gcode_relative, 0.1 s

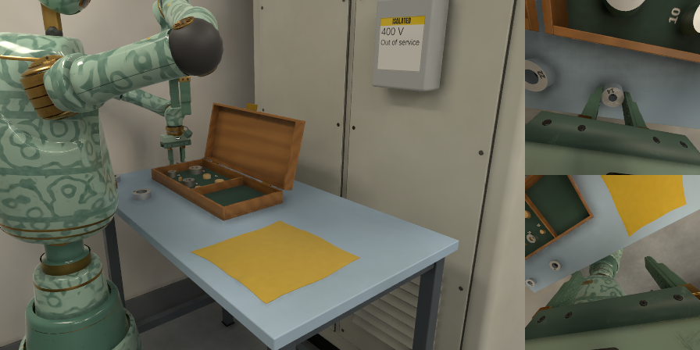R 308 -162 340, 0 0 -100, 0 -100 0, 110. L 410 480 17, 0 -1 -100, -98 -20 1, 35. Base. Camera 103 -1169 489, 36 88 -30, 92 -38 -1

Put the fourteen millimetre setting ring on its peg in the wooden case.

T2 G91 G1 X0.1 Y-0.9 Z3.9 A0.0 B0.0 C0.0 S0.0
